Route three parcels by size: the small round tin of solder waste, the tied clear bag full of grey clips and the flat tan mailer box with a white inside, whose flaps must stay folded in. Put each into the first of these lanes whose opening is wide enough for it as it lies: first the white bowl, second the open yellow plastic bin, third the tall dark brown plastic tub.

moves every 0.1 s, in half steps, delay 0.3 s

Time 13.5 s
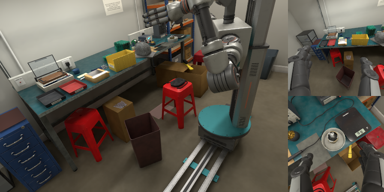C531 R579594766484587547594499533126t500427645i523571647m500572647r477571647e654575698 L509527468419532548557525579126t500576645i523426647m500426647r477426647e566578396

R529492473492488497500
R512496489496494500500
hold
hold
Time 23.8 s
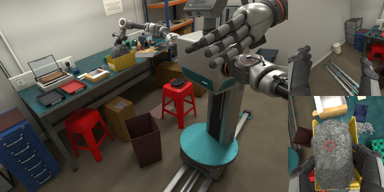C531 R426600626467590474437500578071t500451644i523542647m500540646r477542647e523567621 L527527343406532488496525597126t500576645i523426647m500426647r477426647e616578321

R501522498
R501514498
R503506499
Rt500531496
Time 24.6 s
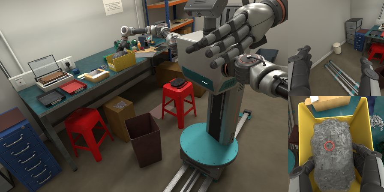C531 R426614626466590473437499578071t500451644i523542647m500540646r477542647e526569622 L527527342406532488496525597126t500576645i523426647m500426647r477426647e616578321

hold
hold
hold
R500496500
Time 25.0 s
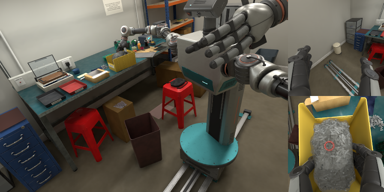C531 R426613626466590473437500578071t500451644i523542647m500540646r477542647e526569622 L527527342406532488496525597126t500576645i523426647m500426647r477426647e616578321

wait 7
R500500500
Rt500525498i500486499m500489499r500486499
Rt500510500i500498500m500501500r500498500
Rt500497501i500508500m500511500r500509500
Rt500495501i500509500m500512500r500510500
Rt500496500i500507499m500510499r500508499
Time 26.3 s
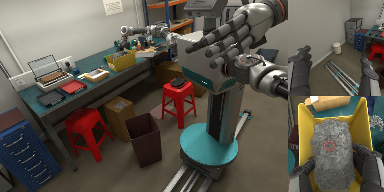C531 R426613626466590473437500578071t500451644i523542647m500540646r477542647e526569622 L527527342406532488496525597126t500576645i523426647m500426647r477426647e616578321

Ri500505499m500506500
R500500500i500502500m500502500r500501500
Rt500501500i500499500m500499500
R500486500r500499500
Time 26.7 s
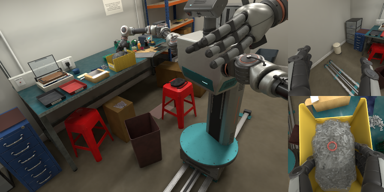C531 R426613626467590473437500578088t500445645i523552647m500551647r477552647e526569622 L527527342406532488496525597126t500576645i523426647m500426647r477426647e616578321

R500468500t500499500i500501500m500501500r500501500
R498454499t500497500i500503500m500503500r500503500
R500444500t500496500
R503438502
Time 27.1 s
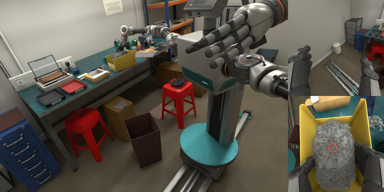C531 R426612626467590473437500578090t500445645i523553646m500553646r477553647e526569622 L527527342406532488496525597126t500576645i523426647m500426647r477426647e616578321

R508434505t500499500
R510430506500506500500t500495500i500506500m500506500r500506500
R512430507498516499500t500490500i500511500m500512500r500511500
R506454501498526499500t500484500i500512501m500514501r500516500
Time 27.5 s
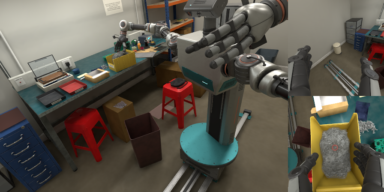C531 R427600626467590473437500578095t500442645i523555646m500555646r477556647e524567621 L527527342406532488496525597126t500576645i523426647m500426647r477426647e616578321

R497488493499532497500t500489501i500513500m500513500r500510500
R493504489498534496500i500509500r500508500
R493508489498536496500t500495500r500503500
R495506490497536498500m500501500e511498502
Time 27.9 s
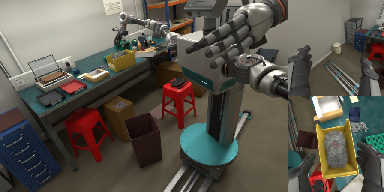C531 R429586627464590477447500585115t500434645i523565647m500566647r477566647e525563621 L527527342406532488496525597126t500576645i523426647m500426647r477426647e616578321

R496506488497536498500
R493506489499536497500
R493506489499534497500
R495506490497534498500
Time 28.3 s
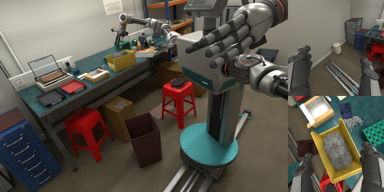C531 R427587625461591485472503596126t500425645i523574647m500574647r477574647e527561621 L527527342406532488496525597126t500576645i523426647m500426647r477426647e616578321

R495504490497536498500
R493506489499536497500
R492506486499536497500
R494506487497536498500
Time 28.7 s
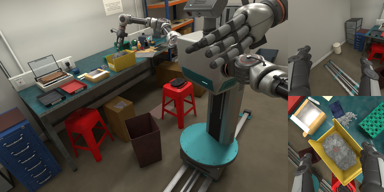C531 R426589622461592495499505600126t500424645i523574647m500574647r477574647e528559621 L527527342406532488496525597126t500576645i523426647m500426647r477426647e616578321

R495506490497536498500
R492506490498536496500
R493506489498534496500
R493506489498534496500e480500495
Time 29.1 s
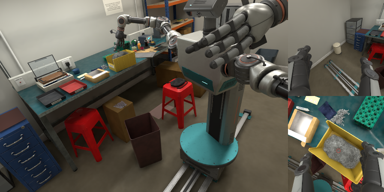C531 R424590620463593505527506596126t500424645i523574647m500574647r477574647e526556620 L527527342406532488496525597126t500576645i523426647m500426647r477426647e616578321

R493506489499536497500
R493506489499536497500
R493506489497534498500
R494504491498528499500
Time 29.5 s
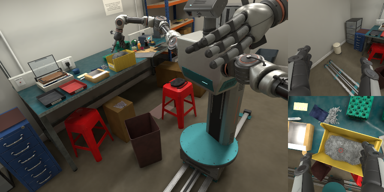C531 R423591618467594512552507585126t500424645i523574647m500574647r477574647e522554618 L527527342406532488496525597126t500576645i523426647m500426647r477426647e616579321

R496504495499520497500
R498504496498512499500
hold
hold
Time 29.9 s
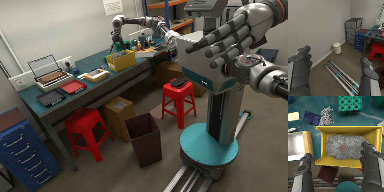C531 R421592616473594519572507569126t500424645i523574647m500574647r477574647e517554617 L527527342406532488496525597126t500576645i523426647m500426647r477426647e616579321

hold
B506503505
B519508514
B534513524
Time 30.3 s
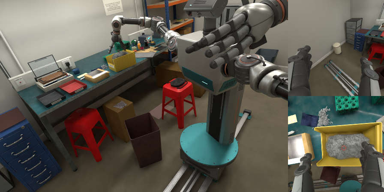C531 R421593615474595520576507565126t500424645i523574647m500574647r477574647e516554616 L527527342406532488496525597126t500576645i523426647m500426647r477426647e616579321

B544518530
R496500495 B547519533
B544515530
B534510524
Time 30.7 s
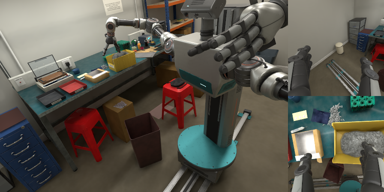C531 R407593598473595518572507569126t500424645i523574647m500574647r477574647e505554607 L527527332407532482491525596126t500576645i523426647m500426647r477426647e617578316

R501502506500500500500 B519506514
hold
hold
hold
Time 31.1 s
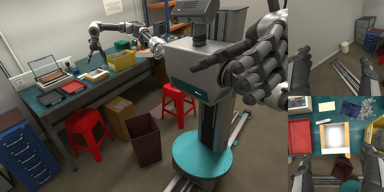C531 R384593569472595517566506575126t500424645i523574647m500574647r477574647e480554585 L526528313409533475483525595126t500576645i523426647m500426647r477426647e617579305

hold
hold
hold
hold
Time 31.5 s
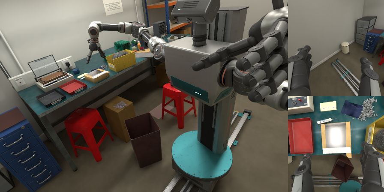C531 R384593569472595516566507575126t500424645i523574647m500574647r477574647e478554583 L527527314409532475483525595126t500576645i523426647m500426647r477426647e618579304

hold
hold
hold
Rt500499499i500501499m500501499r500501499
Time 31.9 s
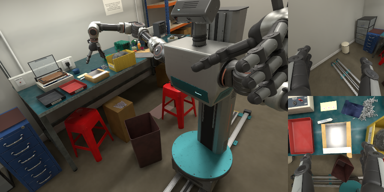C531 R384593569472595516566507575126t500424645i523574647m500574647r477574647e478554583 L527527313409532475483525595126t500576645i523426647m500426647r477426647e618579304

Rt500493495i500508496m500508496r500508496
Rt500483489i500518490m500518490r500518490
Rt500477483i500524485m500525485r500525485
Rt500479483i500521485m500522485r500522485
hold
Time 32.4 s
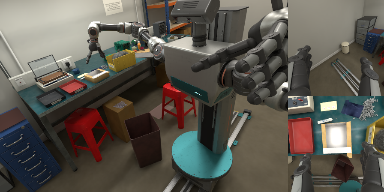C531 R384593569472595516566506575126t500423644i523576646m500575646r477575646e478554583 L527527313409532475483525595126t500576645i523426647m500426647r477426647e618579304

Rm500506495
Rr500502498
hold
R497510501499500497500t500499500i500499500
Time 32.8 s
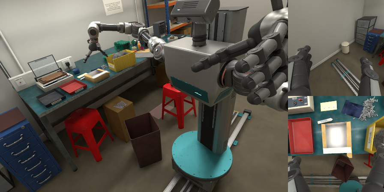C531 R384593569472595516566506575126t500402628i523600631m500600630r477600631e478554583 L527527313409532475483525595126t500576645i523426647m500426647r477426647e618579304

R491532506495500492500t500505504i500497502m500497502r500497502
R484558511492500486500t500500501i500499500m500499500r500499500
R477580514491500480500t500506505i500497502m500496503r500497503
R474588515491502480500t500500501i500501499m500499501r500499501
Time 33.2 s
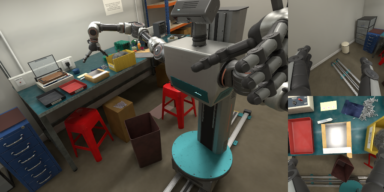C531 R384594569473595516566506575126t500398625i523600630m500603628r477602629e477554583 L527527313409532475483525595126t500576645i523426647m500426647r477426647e618579304

R475586513491502480500m500499501
R484578511493500484500t500499499r500499500
R491566506498500492500
R496552502499500497500t500507505i500494503m500495502r500497501
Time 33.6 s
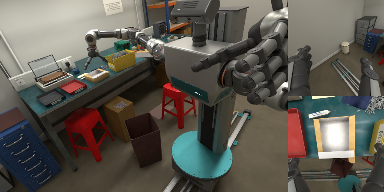C531 R380610571486599509567503574126t500401628i523596632m500599631r477600631e469563580 L527527313409532475483525595126t500576645i523426647m500426647r477426647e618579304

R498546499t500512510i500489507m500490506r500491505
R500536500i500488508m500488507r500487508
R500518500t500511508i500488508m500488508r500488508
Rt500513509i500488508m500489508r500488508
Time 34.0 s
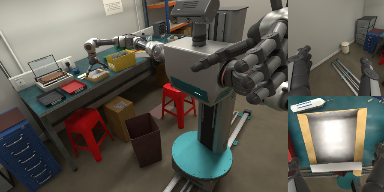C531 R377625573494600506567500574126t500401628i523596633m500598632r477598631e463572578 L527527313409532475483525595126t500576645i523426647m500426647r477426647e618579304

Rt500501500i500501499m500489507r500495503
Rt500508504i500497501m500499500r500499500
Rt500516508i500493503m500496501r500496502
Rt500524511i500488505m500493502r500492503
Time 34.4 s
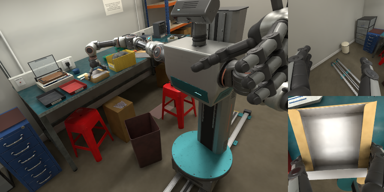C531 R377629573494600506567500574126t500410636i523586639m500587639r477587639e463572578 L527527313409532475483525595126t500576645i523426647m500426647r477426647e618579304

Rm500491504r500490504
Rm500491504
hold
Ri500488506
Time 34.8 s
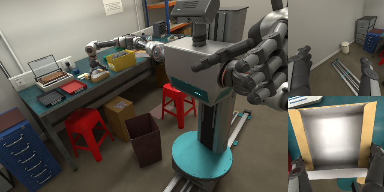C531 R377629573494600506567500574126t500413637i523585640m500586639r477586639e463572578 L527527313409532475483525595126t500576645i523426647m500426647r477426647e618579304

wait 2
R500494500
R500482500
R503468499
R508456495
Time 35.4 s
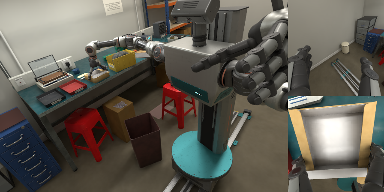C531 R377629573493600506567500574126t500413638i523585640m500585639r477585639e463572578 L527527313409532475483525595126t500576645i523426647m500426647r477426647e618579304

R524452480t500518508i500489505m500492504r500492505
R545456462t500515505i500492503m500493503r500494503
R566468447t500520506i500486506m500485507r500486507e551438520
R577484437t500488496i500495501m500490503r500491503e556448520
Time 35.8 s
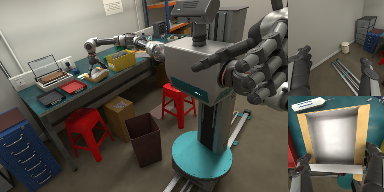C531 R378621572493600506567500574126t500427644i523576644m500579642r477578642e464571578 L527527313409532475483525595126t500576645i523426647m500426647r477426647e618579304

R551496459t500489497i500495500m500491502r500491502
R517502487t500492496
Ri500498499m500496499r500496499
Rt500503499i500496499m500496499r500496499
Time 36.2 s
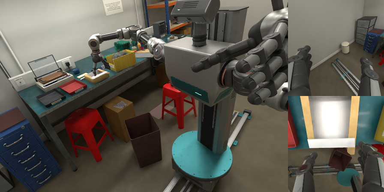C531 R391616561493600507567500574111t500439649i523566648m500568647r477569647e474558582 L527527313409532475482525595126t500576645i523426647m500426647r477426647e618578304

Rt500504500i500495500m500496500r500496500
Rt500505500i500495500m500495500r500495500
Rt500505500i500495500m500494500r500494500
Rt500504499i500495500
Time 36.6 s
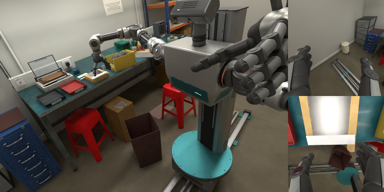C531 R393616560494600506567500574112t500431645i523562647m500561646r477562646e475557582 L527527313409532475483525595126t500576645i523426647m500426647r477426647e618578304

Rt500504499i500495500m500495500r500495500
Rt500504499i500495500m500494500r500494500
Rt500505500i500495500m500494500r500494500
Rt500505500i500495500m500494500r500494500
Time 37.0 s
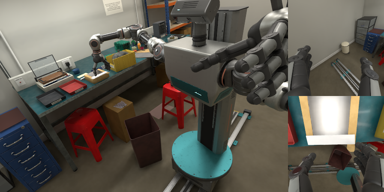C531 R393616560494600506567500574101t500436645i523557646m500555646r477556646e475557582 L527527313409532475483525595126t500576645i523426647m500426647r477426647e618578304

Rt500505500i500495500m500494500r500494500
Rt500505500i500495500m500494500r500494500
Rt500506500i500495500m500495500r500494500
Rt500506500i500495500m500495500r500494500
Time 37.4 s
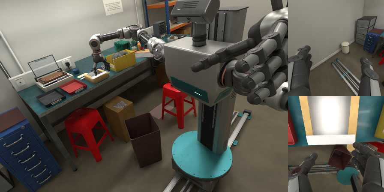C531 R393616560494600506567500574090t500441645i523551646m500549646r477549646e475557582 L527527313409532475483525595126t500576645i523426647m500426647r477426647e618578304

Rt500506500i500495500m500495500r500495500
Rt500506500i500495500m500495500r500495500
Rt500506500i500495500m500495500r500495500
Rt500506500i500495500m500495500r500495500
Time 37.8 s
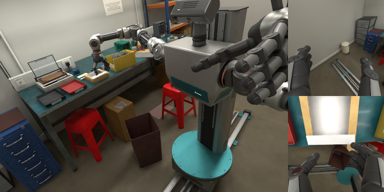C531 R393616560494600506567500574078t500447645i523546646m500543646r477543646e475557582 L527527313409532475483525595126t500576645i523426647m500426647r477426647e618578304

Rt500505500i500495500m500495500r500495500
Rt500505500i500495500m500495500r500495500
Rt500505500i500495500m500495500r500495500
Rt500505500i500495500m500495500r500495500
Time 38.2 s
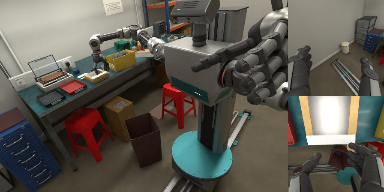C531 R393616560494600506567500574067t500453645i523540646m500537646r477537646e475557582 L527527313409532475483525595126t500576645i523426647m500426647r477426647e618578304

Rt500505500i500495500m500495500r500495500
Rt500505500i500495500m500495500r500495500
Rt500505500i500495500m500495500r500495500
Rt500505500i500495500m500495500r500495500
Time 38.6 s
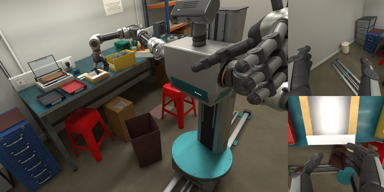C531 R393616560494600506567500574056t500458645i523535646m500532646r477532646e475557582 L527527313409532475483525595126t500576645i523426647m500426647r477426647e618578304

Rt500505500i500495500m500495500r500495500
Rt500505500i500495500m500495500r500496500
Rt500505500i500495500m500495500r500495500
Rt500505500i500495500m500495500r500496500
